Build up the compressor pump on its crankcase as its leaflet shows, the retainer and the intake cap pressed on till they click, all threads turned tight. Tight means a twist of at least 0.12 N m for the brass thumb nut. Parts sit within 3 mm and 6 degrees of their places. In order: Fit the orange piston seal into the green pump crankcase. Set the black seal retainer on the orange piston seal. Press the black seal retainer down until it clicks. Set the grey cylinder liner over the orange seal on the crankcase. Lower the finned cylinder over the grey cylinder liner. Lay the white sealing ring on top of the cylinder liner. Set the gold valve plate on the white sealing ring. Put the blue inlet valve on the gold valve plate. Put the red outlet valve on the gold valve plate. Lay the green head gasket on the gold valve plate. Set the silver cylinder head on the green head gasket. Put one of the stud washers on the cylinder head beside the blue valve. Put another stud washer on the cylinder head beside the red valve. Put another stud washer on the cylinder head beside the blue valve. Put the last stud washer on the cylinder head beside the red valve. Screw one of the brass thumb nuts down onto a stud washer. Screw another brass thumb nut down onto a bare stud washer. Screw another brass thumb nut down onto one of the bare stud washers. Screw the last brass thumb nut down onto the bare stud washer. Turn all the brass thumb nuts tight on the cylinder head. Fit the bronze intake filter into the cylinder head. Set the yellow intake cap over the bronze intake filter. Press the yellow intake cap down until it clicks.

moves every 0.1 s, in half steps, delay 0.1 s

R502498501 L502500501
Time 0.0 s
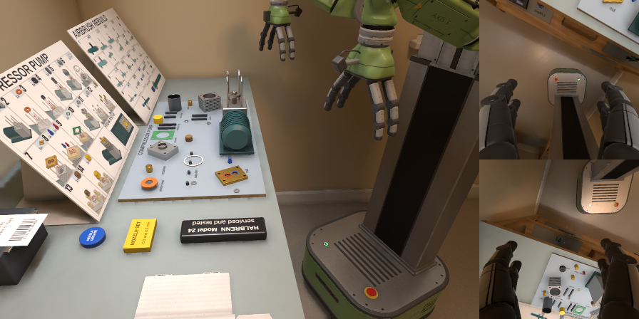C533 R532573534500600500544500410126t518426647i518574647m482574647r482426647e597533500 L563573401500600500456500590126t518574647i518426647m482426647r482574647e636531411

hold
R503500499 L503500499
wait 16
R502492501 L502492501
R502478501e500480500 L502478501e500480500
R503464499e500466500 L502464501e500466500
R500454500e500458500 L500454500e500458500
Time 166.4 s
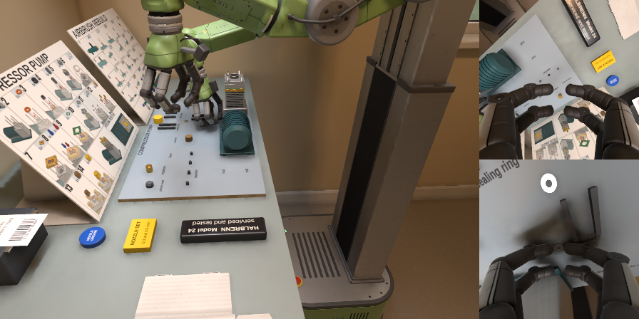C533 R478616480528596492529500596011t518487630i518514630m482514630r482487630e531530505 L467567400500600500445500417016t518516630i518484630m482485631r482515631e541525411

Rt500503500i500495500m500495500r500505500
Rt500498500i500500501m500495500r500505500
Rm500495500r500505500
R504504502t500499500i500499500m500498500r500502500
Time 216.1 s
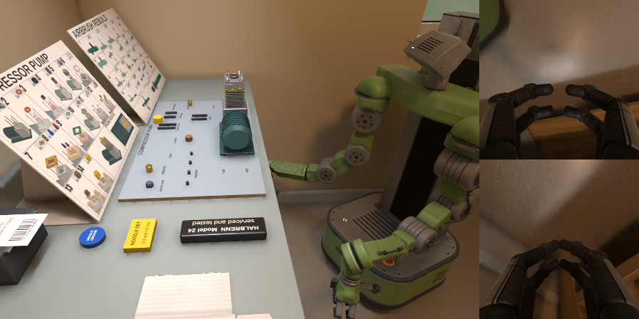C533 R531788582494600502434497425000t518494646i518507646m482507647r482493647e603708548 L580734394500600500480500402016t518516630i518484630m482485631r482515631e644691432

R500456500e499452502 L500454500e500454500
R500452500e499452502 L502452501e500454500
R500452500t500502499e500452500 L503452499e500454500
R500452500e500454500 L501454498e500454500
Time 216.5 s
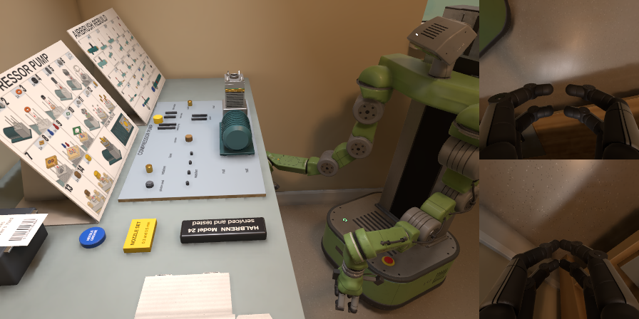C533 R531779582494600502434497425000t518495646i518508646m482507647r482493647e602698548 L580724394500600500480500402016t518516630i518484630m482485631r482515631e644681432

R501452498e500456500 L500454500e500454500
R500454500e500454500 L500456500e500454500
R502454501e499454502 L502454501e500454500
R502452501e499454502 L502452501e500454500
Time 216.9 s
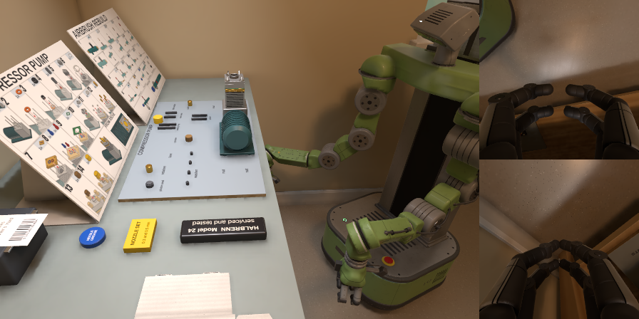C533 R531769582494600502434497425000t518495646i518508646m482507647r482493647e602688548 L580715394500600500479500402016t518516630i518484630m482485631r482515631e644671432

R500448500e500454500 L502450501e500454500
R500454500e500454500 L501454498e498456499
R501454498t500503499i500496498e500454500 L501454498e498454499
R501454498e499454502 L500456500e500454500
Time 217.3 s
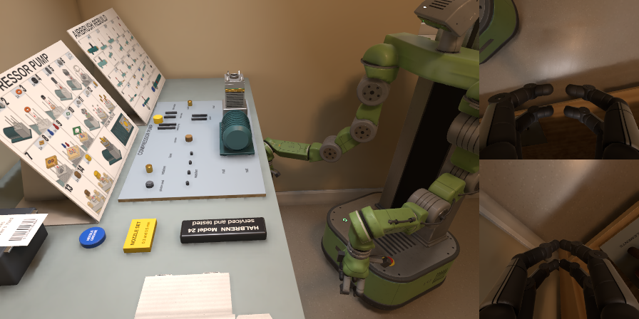C533 R531760582494600502434497425000t518495646i518508646m482507647r482493647e603679548 L580705394500600500480500402016t518516630i518484630m482485631r482515631e644662432

R500452500e499454502 L502454501e500454500
R500454500t500502499i500497499e499454502 L502454501e500456500
R502452501e499454502 L503452499e500454500
R502452501e500454500 L500452500e498454499
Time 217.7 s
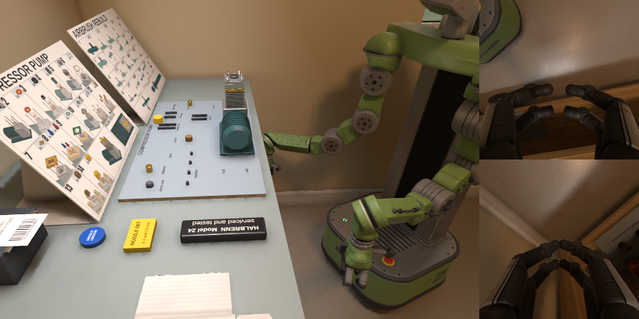C533 R531750582494600502434497425000t518495646i518508646m482507647r482493647e602669548 L580696394500600500480500402016t518516630i518484630m482485631r482515631e644652432

R500454500e499454502 L500456500e498456499
R500454500e499456502 L500456500e500456500
R500452500e500456500 L503454499e500454500
R500452500t500503499i500496498e500456500 L503452499e500454500
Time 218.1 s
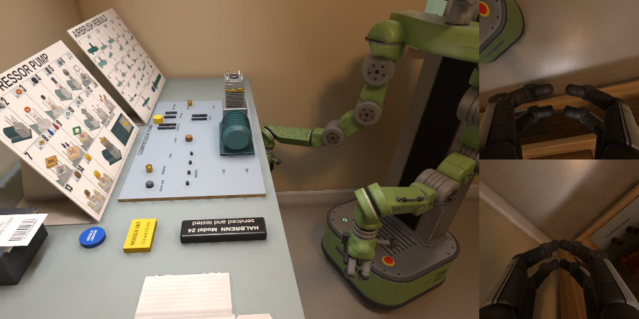C533 R531740582494600502434497425000t518495646i518508646m482507647r482493647e602660548 L580686394500600500479500402016t518516630i518484630m482485631r482515631e644643432

R503454499e500456500 L502454501e500456500
R503456499i500496499e499456502 L500456500e500458500
R500456500t500502499e499454502 L500458500e500458500
R500456500e497454501 L503456499e500456500
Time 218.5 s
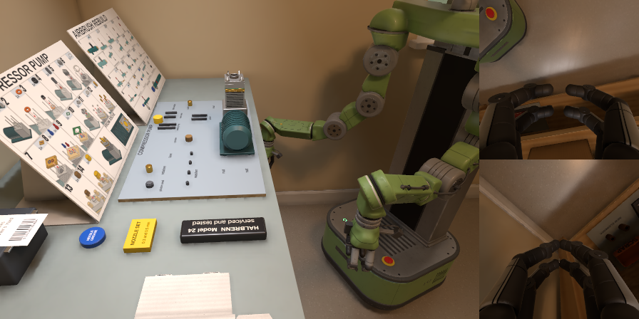C533 R531731582494600502434497425000t518495646i518508646m482507647r482493647e603650548 L580677394500600500480500402016t518516630i518484630m482485631r482515631e644634432

R500454500e499454502 L503454499e500454500
R502452501e500454500 L502452501e498454499
R502452501e500456500 L502454501e498454499
R500452500e500456500 L502454501e498456499
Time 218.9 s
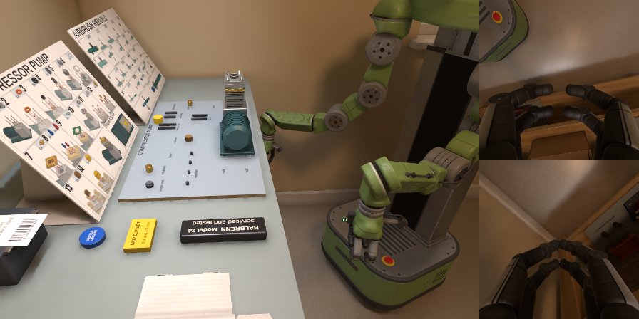C533 R531722582494600502434497425000t518494646i518507646m482507647r482493647e603641548 L580668394500600500480500402016t518516630i518484630m482485631r482515631e644624432

R500454500i500497498e499456502 L501456498e498456499
R501458498e499456502 L501458498e498458499
R503462499e499456502 L503462499e500460500
R502466501e497458501 L502468501e502462501
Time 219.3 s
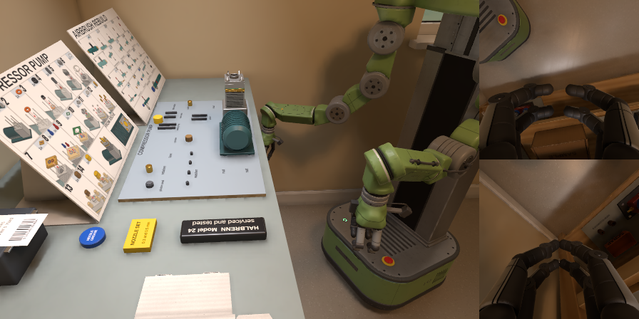C533 R531713582494600502434497425000t518495646i518508646m482507647r482493647e602632548 L580659394500600500480500402016t518516630i518484630m482485631r482515631e644615432

R502474501e497468501 L502474501e500470500
R501482498e499480502 L502482501e500482500
R501488498e500490500 L500488500
R500492500
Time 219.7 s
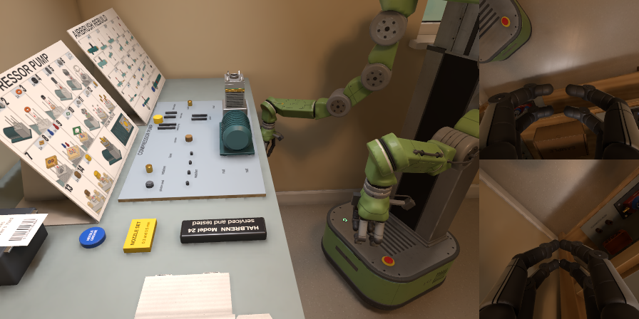C533 R531708582494600502434497425000t518495646i518508646m482507647r482493647e602627548 L580654394500600500480500402016t518516630i518484630m482485631r482515631e645611432

L503496499
hold
hold
hold
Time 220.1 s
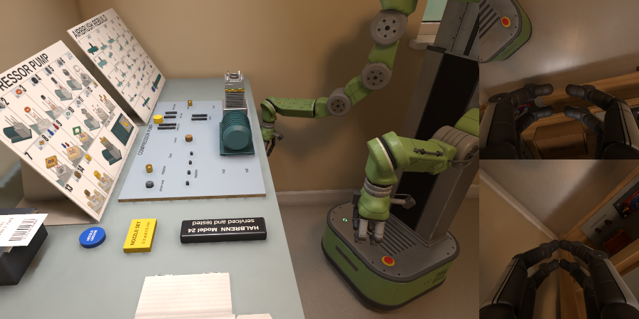C533 R531708582494600502434497425000t518495646i518508646m482507647r482493647e602627548 L580654394500600500480500402016t518516630i518484630m482485631r482515631e645611432

Rt500503499i500496499
R502492501e500496500 L500494500e498494499
R502486501e500488500 L500486500e498488499
R500478500t500502499e499478502 L502478501e498480499
R501470498e499472502 L503472499e500472500
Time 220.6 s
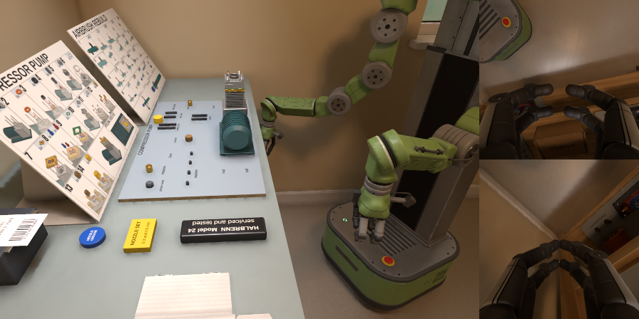C533 R531706582494600502434497425000t518495646i518508646m482507647r482493647e602624548 L580651394500600500480500402016t518516630i518484630m482485631r482515631e644608432

R501462498e500466500 L503464499e500464500
R503456499e500462500 L503458499e498460499
R502450501e500458500 L502450501e498456499
R502448501e500458500 L502448501e498454499
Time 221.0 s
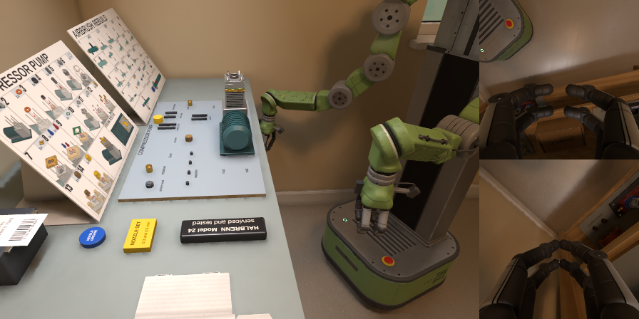C533 R531697582494600502434497425000t518495646i518508646m482507647r482493647e602617548 L580643394500600500479500402016t518516630i518484630m482485631r482515631e644600432

R502454501e500458500 L502452501e498456499
R503456499e500458500 L503456499e498458499
R500456500e499456502 L501456498e498458499
R500454500e499456502 L501456498e498456499
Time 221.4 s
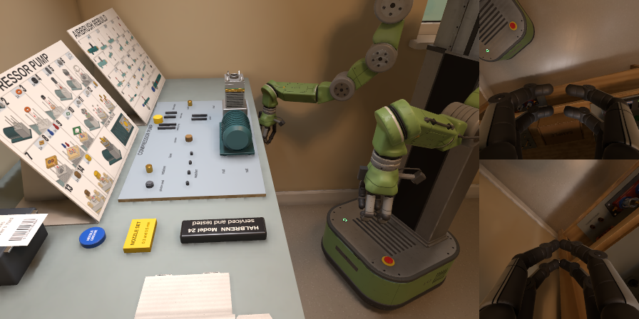C533 R531688582494600502434497425000t518495646i518508646m482507647r482493647e603608548 L580633394500600500480500402016t518516630i518484630m482485631r482515631e644591432

R500456500e499458502 L502458501e500456500
R503458499e500458500 L502458501e500458500
R503456499e500458500 L502458501e500458500
R503456499e499458502 L503458499e498458499
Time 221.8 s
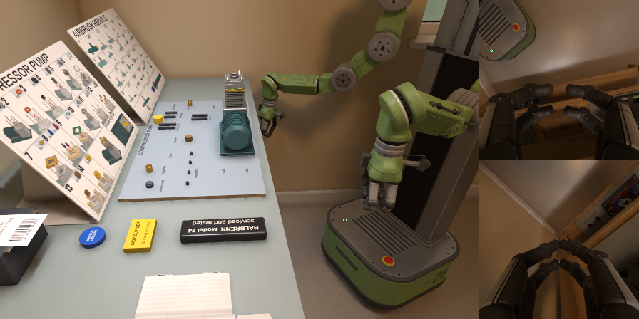C533 R531679582494600502434497425000t518495646i518508646m482507647r482493647e603599548 L580624394500600500480500402016t518516630i518484630m482485631r482515631e644582432

R500454500e499458502 L503456499e498458499
R500456500i500497499e499458502 L503456499e498458499
R500456500e499458502 L502456501e498458499
R503458499e499458502 L502458501e498460499
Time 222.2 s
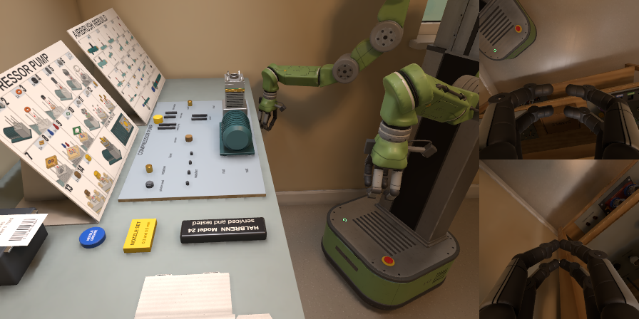C533 R531670582494600502434497425000t518495646i518508646m482507647r482493647e602590548 L580616394500600500480500402016t518516630i518484630m482485631r482515631e644573432

R503458499e499458502 L502458501e498460499
R502458501e499458502 L503460499e498458499
R502458501e499458502 L503460499e500458500
R502456501e499458502 L503456499e498456499
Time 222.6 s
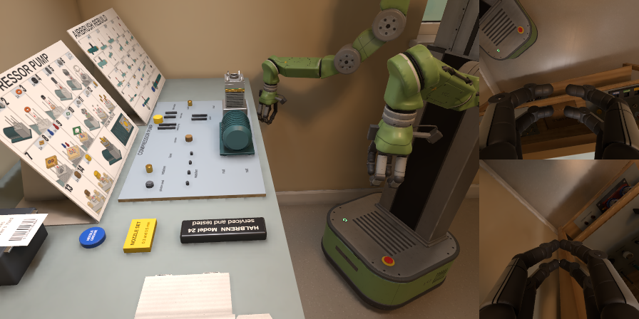C533 R531661582494600502434497425000t518495646i518508646m482507647r482493647e602581548 L580607394500600500479500402016t518516630i518484630m482485631r482515631e644565432

R503456499e500458500 L502454501e498458499
R501456498e499458502 L502458501e498458499
R501456498e499458502 L501456498e498458499
R502456501e499458502 L503458499e498458499
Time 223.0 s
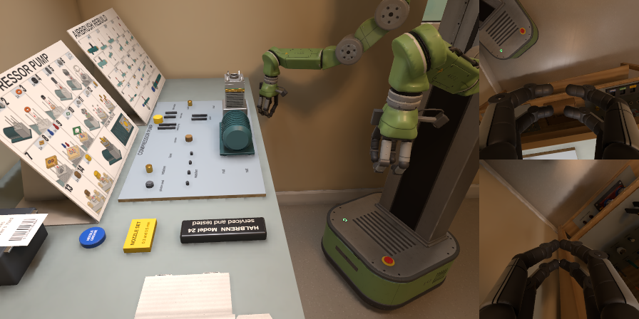C533 R531652582494600502434497425000t518495646i518508646m482507647r482493647e603572548 L580598394500600500479500402016t518516630i518484630m482485631r482515631e644556432

R502456501e499458502 L503456499e498458499
R502458501e499458502 L502460501e500460500
R503458499t500503499i500496498e499458502 L502458501e498460499
R503458499e499458502 L502458501e500458500
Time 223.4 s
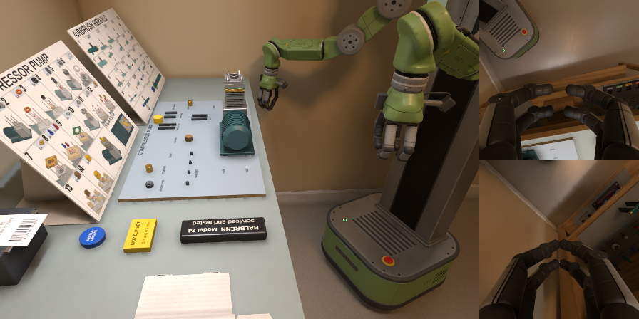C533 R531644582494600502434497425000t518495646i518508646m482507647r482493647e603564548 L580589394500600500480500402016t518516630i518484630m482485631r482515631e644547432

R503456499e499458502 L503456499e498456499
R500454500t500502499e499458502 L503456499e498456499
R500456500i500497499e499458502 L503456499e498458499
R502458501e499460502 L503460499e500460500
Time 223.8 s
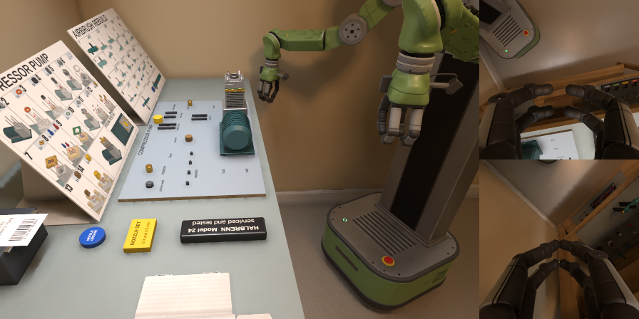C533 R531635582494600502434497425000t518495646i518508646m482507647r482493647e602555548 L580580394500600500480500402016t518516630i518484630m482485631r482515631e644538432

R503460499e499460502 L503460499e500462500
R503460499e499460502 L503460499e498462499
R503460499e499460502 L502460501e498460499
R502464501e497460501 L502466501e500462500
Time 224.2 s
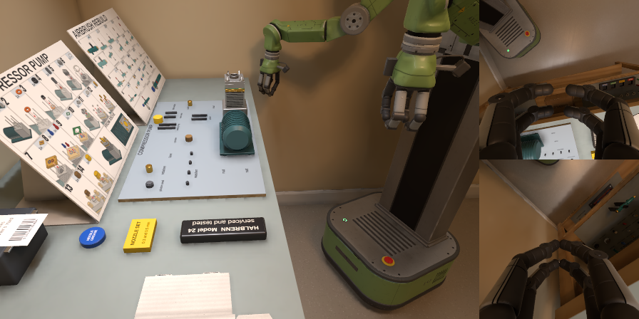C533 R531627582494600502434497425000t518495646i518508646m482507647r482493647e603547548 L580572394500600500480500402016t518516630i518484630m482485631r482515631e644530432

R502472501e497462503 L503474499e500468500
R503480499e497474501 L503480499e500478500
R503486499t500503499i500496498e500484500 L503488499
Re500494500
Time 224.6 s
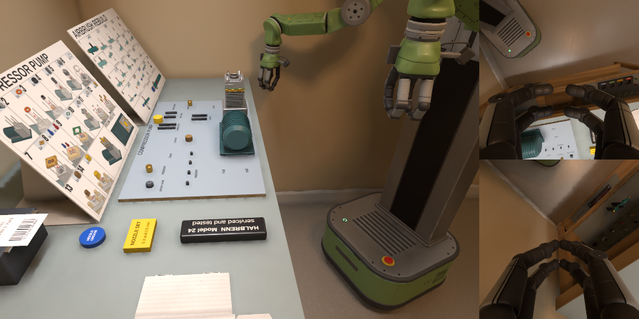C533 R531623582494600502434497425000t518495646i518508646m482507647r482493647e602541548 L580568394500600500480500402016t518516630i518484630m482485631r482515631e645525432

hold
Rt500502499
hold
hold
R501482498500496500500
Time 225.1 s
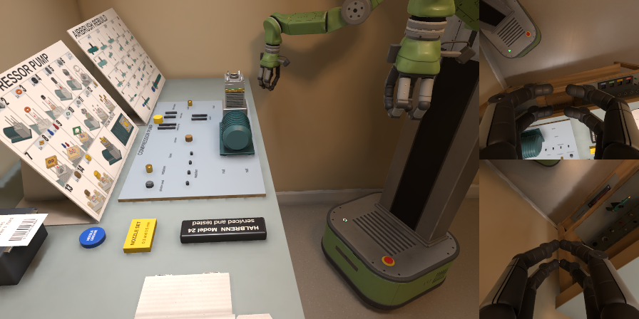C533 R531622582494600502434497425000t518495646i518508646m482507647r482493647e602541548 L580568394500600500480500402016t518516630i518484630m482485631r482515631e645525432

R499462497500492500500i500497499
R497432497500484500500
R497406492501478498500
R495388485501474498500
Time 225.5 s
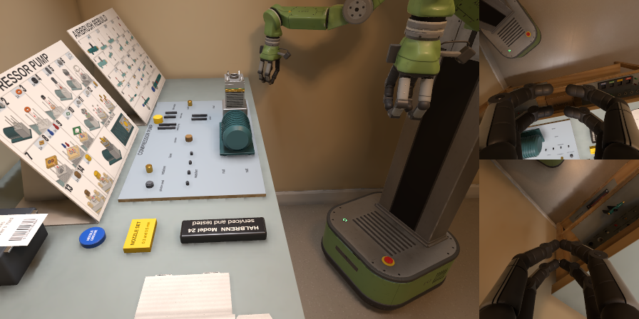C533 R530610581494600501443497418000t518495646i518508646m482507647r482493647e604539547 L580568394500600500480500402016t518516630i518484630m482485631r482515631e645525432

R491384475501470498500
R485388457500468496500
R480394440500468496500
R475406420499468497500 L502498501
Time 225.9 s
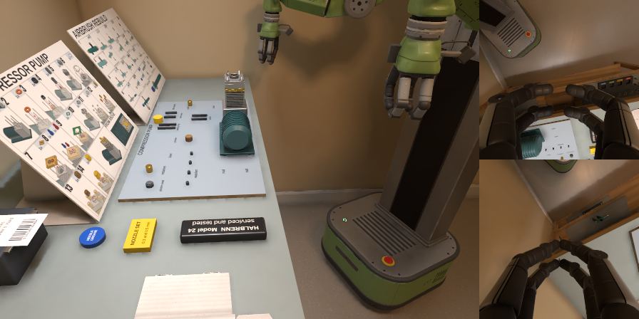C533 R527587573495600501462499408000t518495646i518508646m482507647r482493647e602533545 L580568394500600500480500402016t518516630i518484630m482485631r482515631e645525432

R473416404501468498500
R474426396502470496500
R476430391500470496500t500503499i500496499
R482436386499468497500
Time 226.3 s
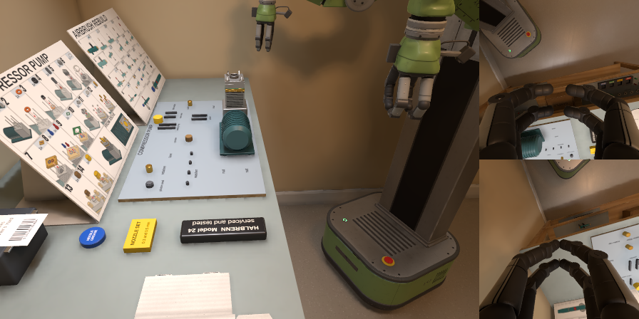C533 R521571552497600501483500401000t518495646i518508646m482507647r482493647e598527540 L580568394500600500480500402016t518516630i518484630m482485631r482515631e645525432

R493446382498468499500
R505458379499468497500i500496498
R514466378499468497500
R523476377499468497500t500502499
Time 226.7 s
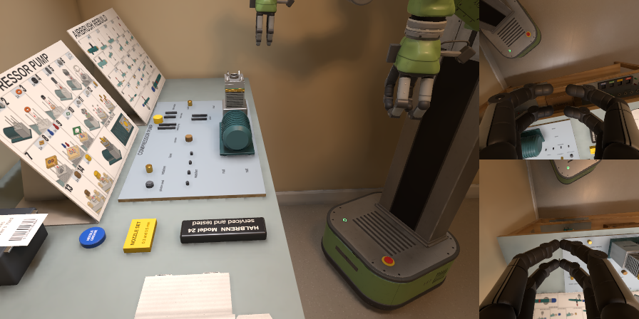C533 R521562527498600501506501400000t518495646i518508646m482507647r482493647e597522533 L580568394500600500480500402016t518516630i518484630m482485631r482515631e645525432

R532486377498468499500
R538492377498468499500
R539496380499470497500
R539498386499472497500
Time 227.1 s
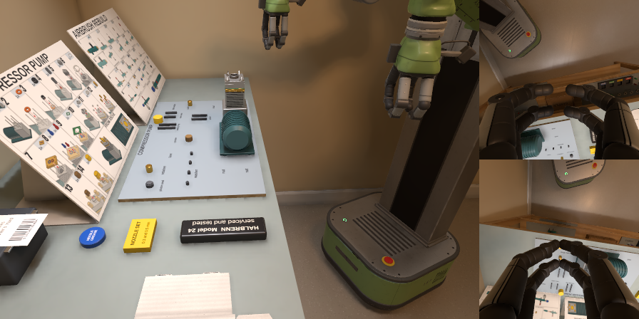C533 R529560501499600501529501404000t518495646i518508646m482507647r482493647e599521525 L580568394500600500480500402016t518516630i518484630m482485631r482515631e645525432

R536500398499474497500
R528498423496482498500
R517498453496488498500i500497499
R508498480
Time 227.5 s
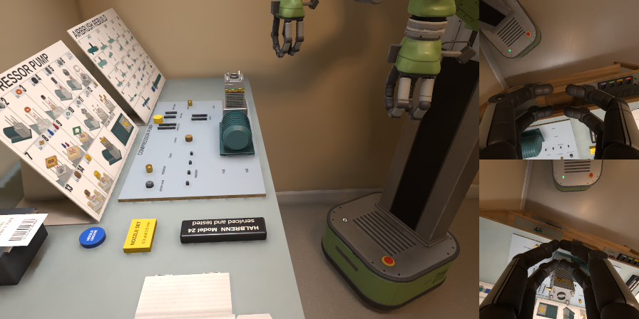C533 R534560484500600500542500409000t518495646i518508646m482507647r482493647e599521520 L580568394500600500480500402016t518516630i518484630m482485631r482515631e645525432

hold
hold
hold
hold
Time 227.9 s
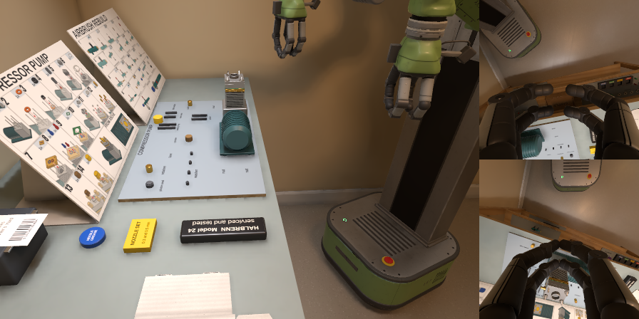C533 R535560483500600499543499410000t518495646i518508646m482507647r482493647e599521520 L580568394500600500480500402016t518516630i518484630m482485631r482515631e645525432

hold
hold
R503500503
hold
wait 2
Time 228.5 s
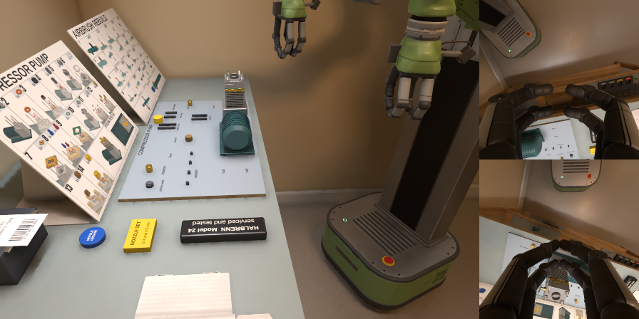C533 R535560483500600499543499410000t518495646i518508646m482507647r482493647e599521520 L580568394500600500480500402016t518516630i518484630m482485631r482515631e645525432

R502498501 B502500499
B507501496
B514502491
B522503485
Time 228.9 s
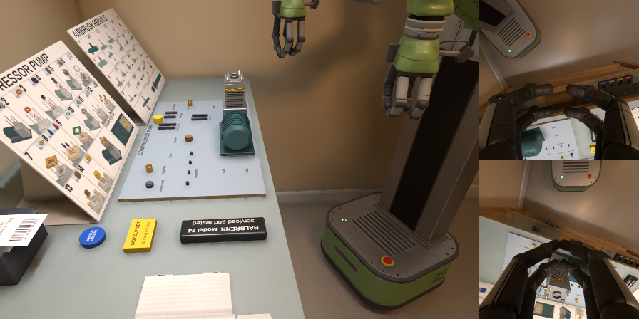C533 R533560484500600499542499409000t518495646i518508646m482507647r482493647e597521519 L577568394500600500478499402016t518516630i518484630m482485631r482515631e641525431

B530504480
Rt500503499i500496498 B537505477
B543506473
B548507470
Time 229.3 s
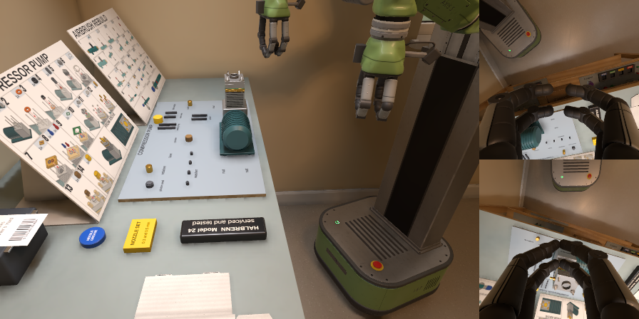C533 R519560484500600499536499407000t518495646i518508646m482507647r482493647e586521516 L558568392500600500472500404016t518516630i518484630m482485631r482515631e625525425

Rt500502499 B552507467
B554507465
B556507463
B557507463
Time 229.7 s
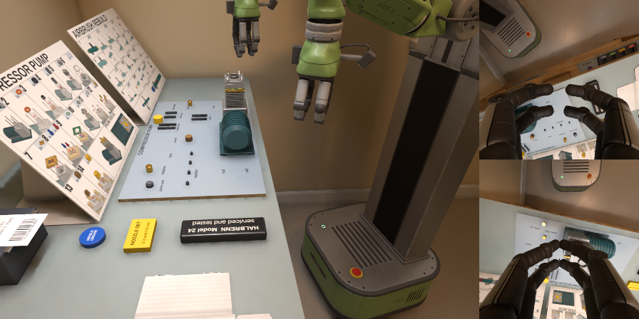C533 R499560487500600499526499403000t518495646i518508646m482507647r482493647e569521512 L528568391500600500462500407016t518516630i518484630m482485631r482515631e598525417

B557507463
B556507464
B554507466
B550506468
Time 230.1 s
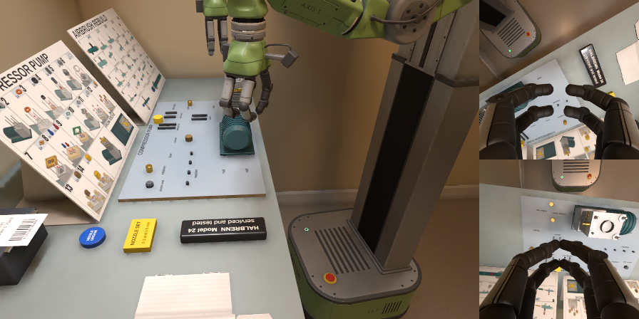C533 R478560493500600499516499401000t518495646i518508646m482507647r482493647e550521510 L497568394500600500453500412016t518516630i518484630m482485631r482515631e570525413

Ri500497499 B545506471
B540505474
B534505479
B527504483
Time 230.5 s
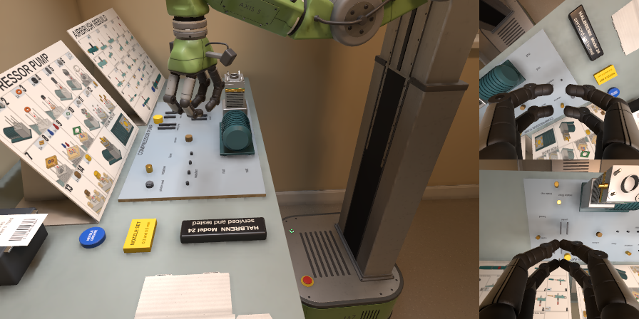C533 R463560498500600499508499400000t518495646i518508646m482507647r482493647e537521510 L474568398500600500446500416016t518516630i518484630m482485631r482515631e549525412

B519503488
B511501492
hold
hold
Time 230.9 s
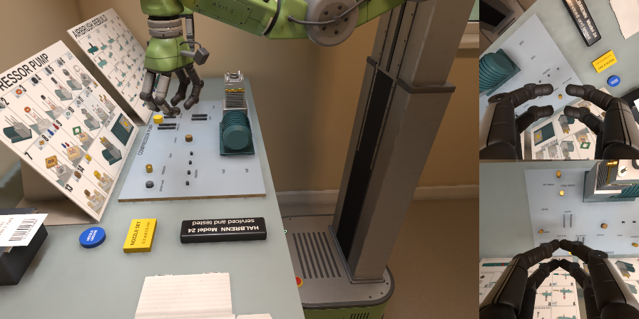C533 R458560500500600499506499400000t518495646i518508646m482507647r482493647e533521510 L467568400500600500444500417016t518516630i518484630m482485631r482515631e542525412

hold
hold
hold
hold
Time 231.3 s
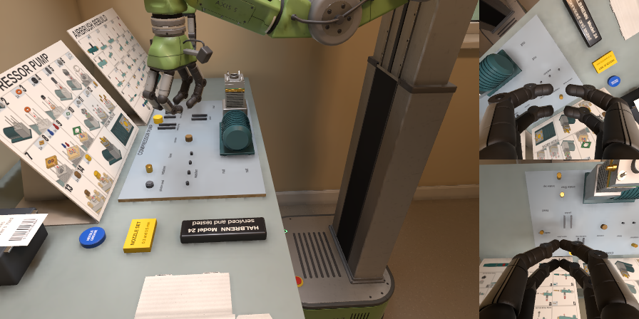C533 R459560500500600499506499400000t518495646i518508646m482507647r482493647e532521510 L468568400500600500444500417016t518516630i518484630m482485631r482515631e542525411

hold
Rt500503499i500496499
hold
hold
